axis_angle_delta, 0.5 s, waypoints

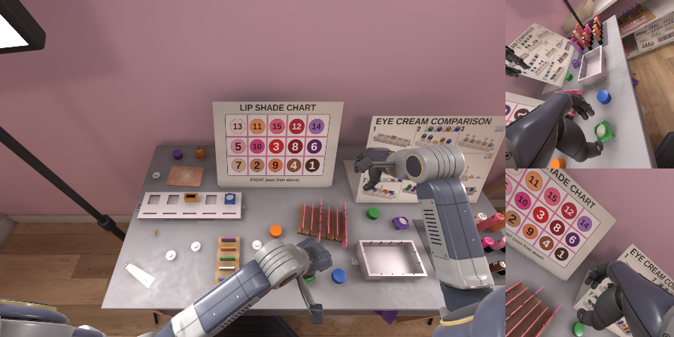R 484 -312 192, 0 0 -100, 100 0 0, 45, tips 15 17 124, 24 77 125, 6 76 125, -10 41 66, -21 39 60. L 268 -154 66, 0 0 -100, -45 89 0, 47, tips 15 -16 124, 24 -77 126, 6 -78 125, -10 -40 66, -21 -39 60. Base. Head 0 53. Camera 107 -2 730, 61 0 -80, 0 -100 0

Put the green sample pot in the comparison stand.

right position: 0.0 0.1 0.0; rotation: -0.97 0.19 0.12 0.1; thumb: 0.0 0.0 0.0; index: 0.0 -0.1 0.0; middle: 0.0 0.0 0.0; ring: 0.0 0.0 0.0; little: 0.0 0.0 0.0
left position: -0.3 -0.3 -0.4; rotation: -0.69 0.23 -0.68 0.3; gripper: 4.7; thumb: 0.0 0.0 0.0; index: 0.0 0.0 0.0; middle: 0.0 0.1 0.0; ring: 0.0 0.0 0.0; little: 0.1 0.0 0.0
base: -0.1 0.1 0.0
